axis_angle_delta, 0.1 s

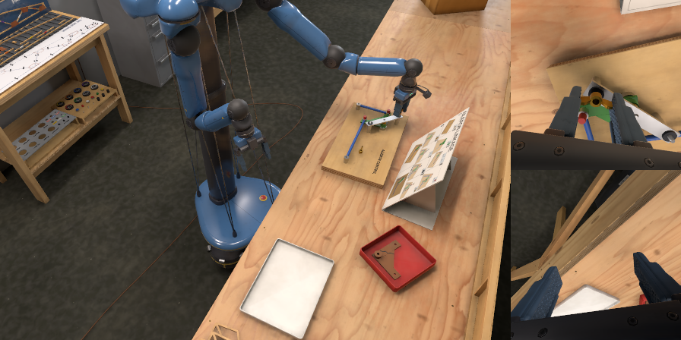R 411 -215 169, 35 0 -94, 28 95 10, 94. L 629 473 108, 0 0 -100, -9 -100 0, 39. Base. Camera 1172 -944 1286, -49 46 -74, 72 70 -3

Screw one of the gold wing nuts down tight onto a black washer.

right position: 0.0 0.0 0.0
left position: 0.0 0.0 -0.3; gripper: 0.0
base: 0.0 0.0 0.0
